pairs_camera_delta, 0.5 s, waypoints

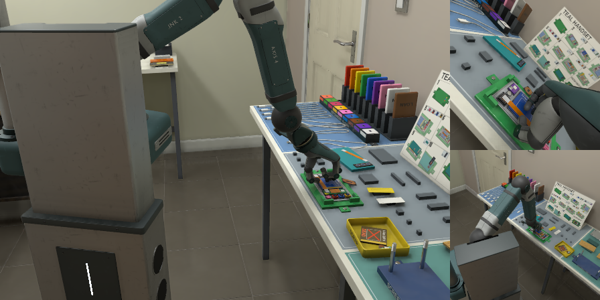R 268 93 1208, 3 93 37, 98 -11 18, 6, tips 18 32 107, 18 62 108, 6 43 73. Base. Camera 573, -3 -92 -38

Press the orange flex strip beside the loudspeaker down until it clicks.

position x=-4 y=-3 z=-2 rotation rx=+0.7 ry=+0.7 rz=+1.5 grip=-1 thumb thumb_x=+0 thumb_y=+0 thumb_z=+0 index index_x=+0 index_y=+0 index_z=+0 middle middle_x=+0 middle_y=+0 middle_z=+1 | base forward=+0 left=+0 turn_left=+0.0
